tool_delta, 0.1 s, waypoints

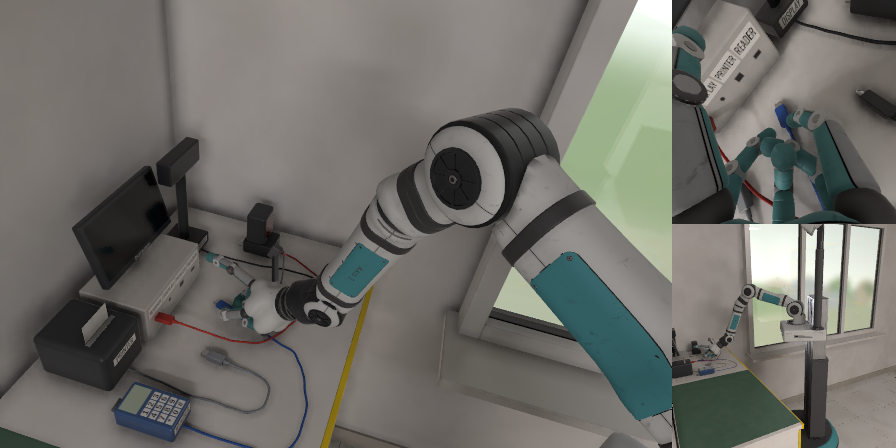R -100 738 666, -66 62 42, 52 78 -34, 85, tips 0 -114 131, 18 -6 147, -9 -13 115, 13 -18 89, -17 -6 147. Base. Camera 762, 8 60 79, 99 -13 0

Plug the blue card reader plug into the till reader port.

R499508507500501501501t500501500i500500500m498497494r499501504l500500500 B500499500
